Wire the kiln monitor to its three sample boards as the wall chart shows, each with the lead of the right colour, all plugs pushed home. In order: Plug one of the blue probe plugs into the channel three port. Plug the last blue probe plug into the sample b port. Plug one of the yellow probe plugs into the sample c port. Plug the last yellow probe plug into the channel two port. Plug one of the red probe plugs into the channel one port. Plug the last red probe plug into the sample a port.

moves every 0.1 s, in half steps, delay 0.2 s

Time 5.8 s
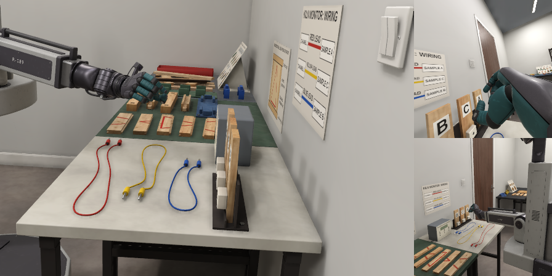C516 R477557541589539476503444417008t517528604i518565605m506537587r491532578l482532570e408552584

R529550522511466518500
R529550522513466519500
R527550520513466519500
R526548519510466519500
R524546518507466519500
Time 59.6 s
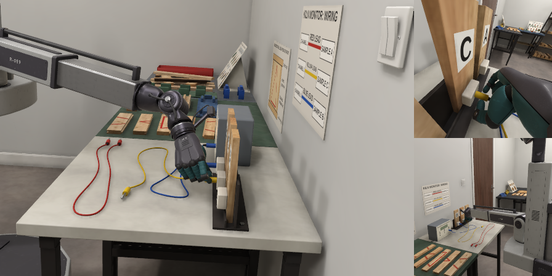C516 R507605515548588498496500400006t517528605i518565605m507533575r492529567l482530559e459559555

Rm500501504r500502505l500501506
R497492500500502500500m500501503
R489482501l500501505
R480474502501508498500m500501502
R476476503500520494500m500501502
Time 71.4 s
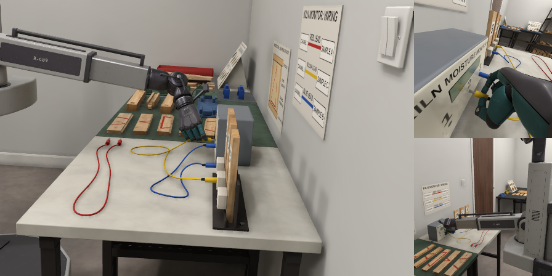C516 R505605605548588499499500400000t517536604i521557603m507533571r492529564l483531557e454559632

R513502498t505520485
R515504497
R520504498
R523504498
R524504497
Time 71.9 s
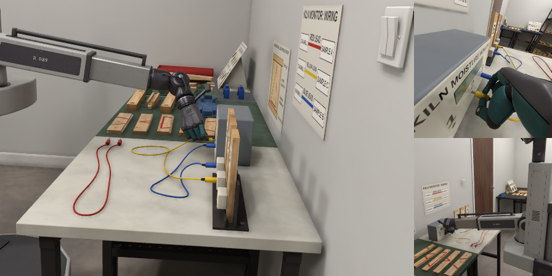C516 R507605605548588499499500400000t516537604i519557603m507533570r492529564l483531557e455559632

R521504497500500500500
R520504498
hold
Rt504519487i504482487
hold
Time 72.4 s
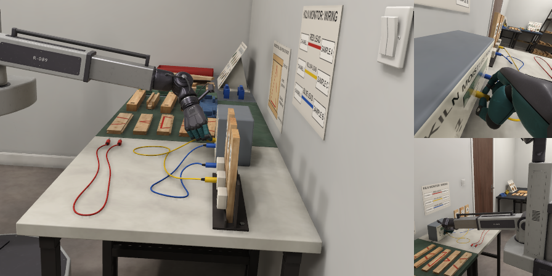C516 R510605605548588499499500400000t516537604i519557603m507533570r492529564l483531557e458559632

hold
R507504498
R501504498
R497504497
R494502498
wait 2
R500500497500500500500
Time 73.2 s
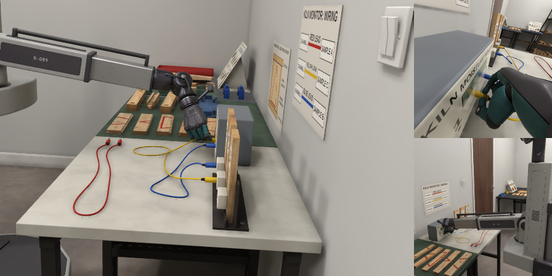C516 R509605605548588499499500400000t517536605i519557603m507533570r492529564l483531557e457559632

hold
hold
hold
R501500498
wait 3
Ri504483487
R498500499t501510494i501491495r500500499
R497502497t500499500i501500500r500500499l501500500
R496502499i500501500r499500500l499500500
Rt500499500r499500500l500500501
Rt500499499i500501500r499500500l500500501
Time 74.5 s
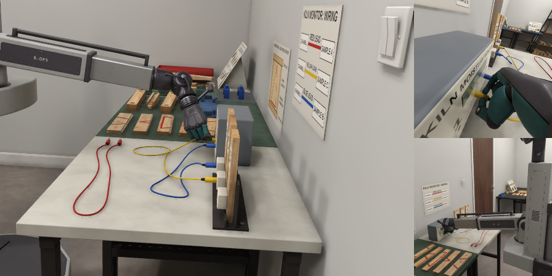C516 R509604605548588499499500400000t517536605i519558603m507533570r493529564l483531557e457559632

Rt500498500i500501500r501500500l501500500
R500502497t499495499i499505501m500500502r500500501l501500501
Rt500493501i499508502m500501508r500500503l501500505
Rt500496500i498507502m499501511r500499506l500501509
Ri499503501m499502511r499501509l500501506
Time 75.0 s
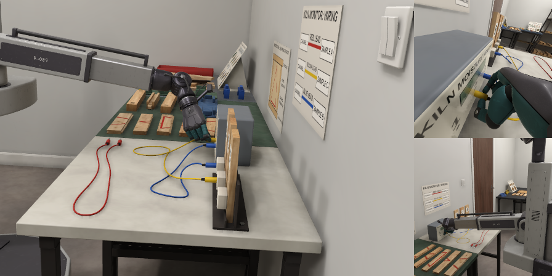C516 R508605605548588499499500400001t517531605i519562604m507533571r492529565l483531557e457559632

Rt501501499m499503508
Ri500499500m500501503r499502505l500500505
R496492499m500501503r500502504l500501506
R490482499m500501503l500501502
R477468499501500496500l500501502
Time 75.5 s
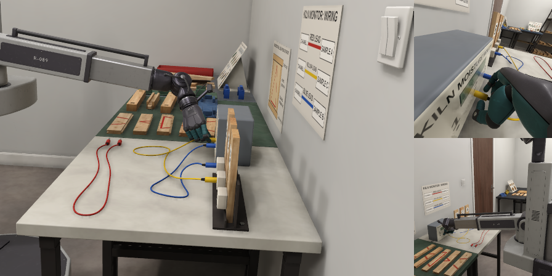C516 R508605605548588499499500400007t518529604i518567606m506535583r491530576l482531566e457559632

R467458498501500493500l500501502
R457454498501500490500
R449452499501500490500
R446458499501500490500l500500501
R449466499501500490500
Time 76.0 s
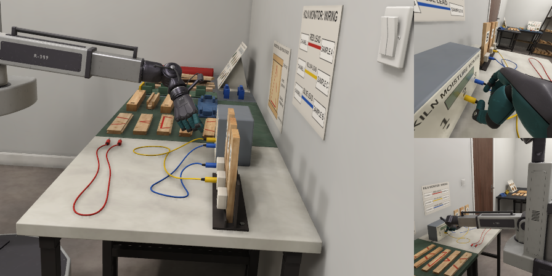C516 R501595605553585500499500400007t518529604i518567606m506536586r492532578l482532570e448552632

R460476498501500493500
R470482498
R483490499
R493496499
hold
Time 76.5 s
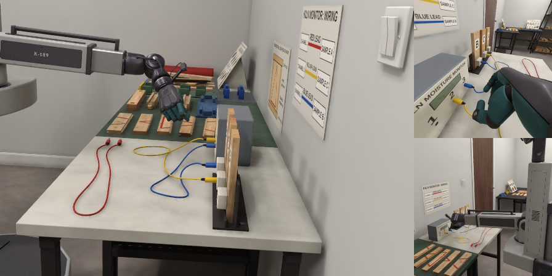C516 R490587605558581500499500400007t518529604i518567606m506536586r492532578l482532570e434547632

hold
B499500500
B490499500
B475498500
B460496500
R493494499500500497500 B450495500
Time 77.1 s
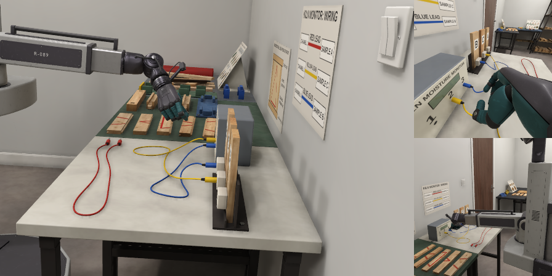C516 R489588605558582500499500400007t518529604i518567606m506536586r492532578l482532570e431546632

B447495500
B450496501
B461497501
B476498500
hold
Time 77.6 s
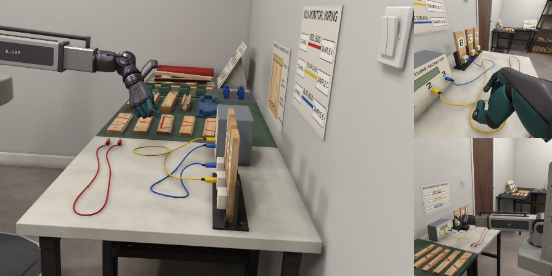C516 R463587608559581500499500400007t518529604i518567606m506536586r492532578l482532570e407547634

hold
hold
hold
R493502496503490505500
R490508494507478511500
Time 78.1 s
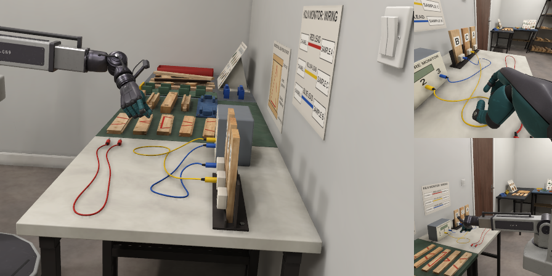C516 R458587608558581500499500400007t518529604i518567606m506536586r492532578l482532570e401547635

R484510491507470514500
R479510490507464514500
R477510491507462514500
R477512491507462511500
R477512491504462508500
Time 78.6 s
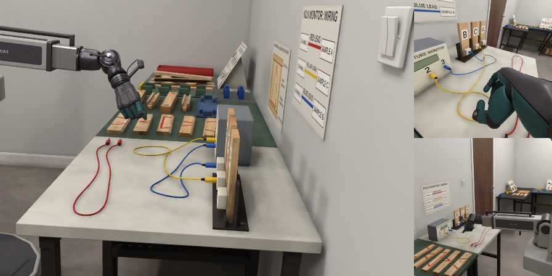C516 R454589608550585514519505402007t518529604i518567606m506536586r492532578l482532570e396545627

R475512489502460507500
R474512491502458507500
R474514491503458505500
R474514491502460504500
R472514490500460503500
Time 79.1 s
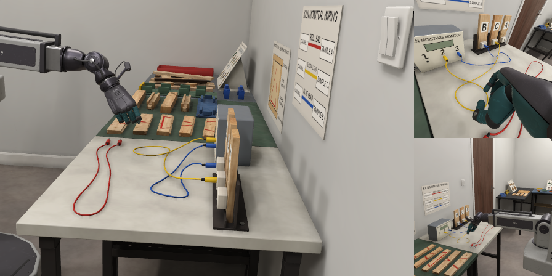C516 R447592606535588532551511415007t518529604i518567606m506536586r492532578l482532570e388545616

R474514491500460503500
R475514489502458504500
R477514491503460503500
R475514489503460503500
R475514492504460501500
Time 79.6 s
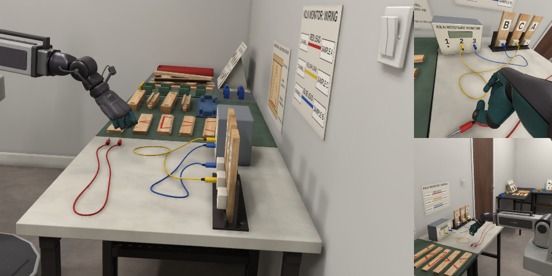C516 R440596605518589543578514439007t518529604i518567606m506536586r492532578l482532570e383547604

R478514492506458500500
R478514492508458496500
R481512492510460495500
R481510492511462493500
R482512493512462492500
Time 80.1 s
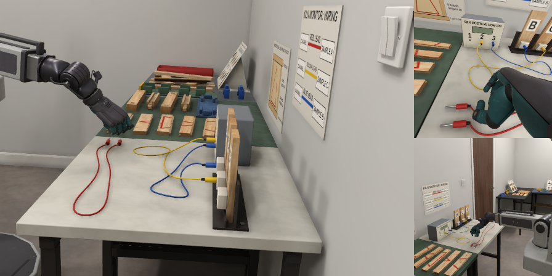C516 R433600603502586550595515471007t518529604i518567606m506536586r492532578l482532570e381551592

R482512493513464490500
R484510494513466488500
R485508496513470485500
R488508495512474486500
R493506496506484492500
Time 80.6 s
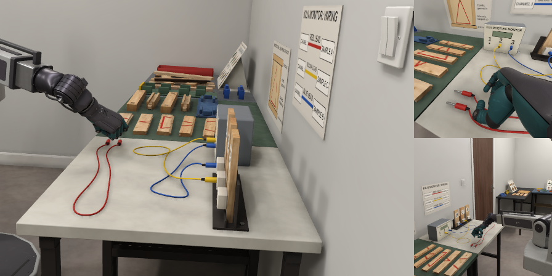C516 R427602602491581558600507505007t518529604i518567606m506536586r492532578l482532570e382557580

hold
hold
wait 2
R503500500
hold
R502500501
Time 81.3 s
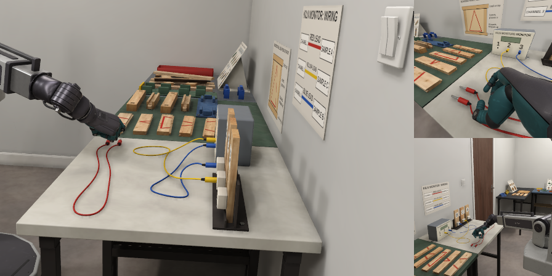C516 R425603602490579560599500517007t518529604i518567606m506536586r492532578l482532570e383560576

hold
hold
hold
R497508513496502499500
R492518528491506498500
